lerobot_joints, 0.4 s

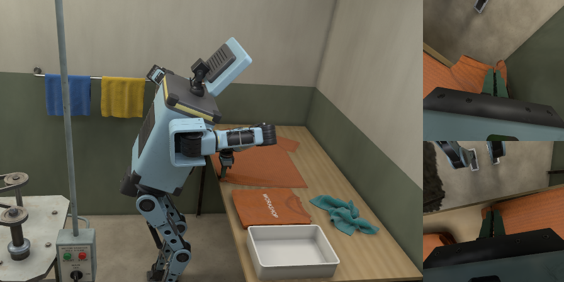R joints 115 -6 -122 112 -98 58 -62, 273 52 835, -1 1 -100, -2 100 1, 4. L joints 104 116 -121 135 65 -62 56, 179 470 834, 1 -2 -100, -51 86 -2, 4. Torso joints 458. Base. Camera -177 -1659 1981, 18 86 -47, 98 -15 11
{"right_j1.pos": 115.0, "right_j2.pos": -6.1, "right_j3.pos": -121.7, "right_j4.pos": 111.9, "right_j5.pos": -98.0, "right_j6.pos": 57.7, "right_j7.pos": -62.1, "right_grip.pos": 4, "left_j1.pos": 103.9, "left_j2.pos": 115.7, "left_j3.pos": -121.2, "left_j4.pos": 135.4, "left_j5.pos": 64.6, "left_j6.pos": -62.2, "left_j7.pos": 55.5, "left_grip.pos": 3, "t1.pos": 457.7, "forward.pos": 0.0, "left.pos": 0.0, "turn_left.pos": 0.0}

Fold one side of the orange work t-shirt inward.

{"right_j1.pos": 114.3, "right_j2.pos": -8.6, "right_j3.pos": -121.4, "right_j4.pos": 116.1, "right_j5.pos": -101.1, "right_j6.pos": 58.8, "right_j7.pos": -54.4, "right_grip.pos": 2, "left_j1.pos": 100.5, "left_j2.pos": 121.8, "left_j3.pos": -121.5, "left_j4.pos": 137.7, "left_j5.pos": 62.9, "left_j6.pos": -59.3, "left_j7.pos": 52.1, "left_grip.pos": 3, "t1.pos": 457.7, "forward.pos": -0.3, "left.pos": 0.2, "turn_left.pos": 0.0}
